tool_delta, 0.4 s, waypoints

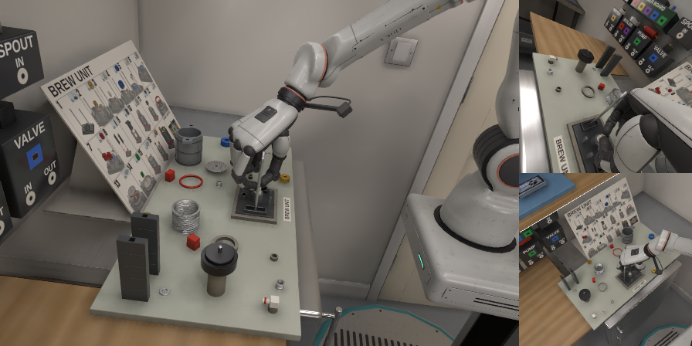R 46 433 668, 0 100 0, -81 0 -59, 0, tips 24 51 155, 26 77 157, 9 63 96, -14 59 85, -31 57 77. Base. Camera 1342, 6 51 86, 99 -12 0

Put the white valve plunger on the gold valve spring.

R499501502500500499500t500503499i500497498m500500500r500500500l501500500 B500500500
